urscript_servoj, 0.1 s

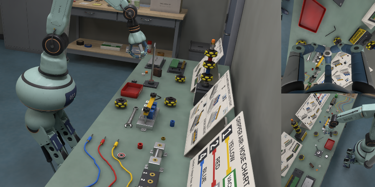R joints -10 1 117 -3 37 14, 442 74 235, 30 4 -95, 95 -5 30, 16, tips 0 -17 132, 14 7 131, -13 8 132. Torso joints 280. Base. Camera 741 -1495 755, -16 89 -42, 97 21 8
servoj([-0.1734, 0.0099, 2.0404, -0.0526, 0.6504, 0.2447])
rq_move(226)
set_thumb([0.000, -0.017, 0.132])
set_index([0.014, 0.007, 0.131])
set_middle([-0.013, 0.008, 0.132])
set_torso([0.280])
set_base([0.000, 0.000, 0.0000])

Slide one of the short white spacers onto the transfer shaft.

servoj([-0.2732, 0.0397, 1.9363, -0.0581, 0.7345, 0.3388])
rq_move(253)
set_thumb([0.000, -0.005, 0.125])
set_index([-0.002, -0.002, 0.119])
set_middle([0.002, -0.001, 0.119])
set_base([0.000, 0.000, 0.0001])
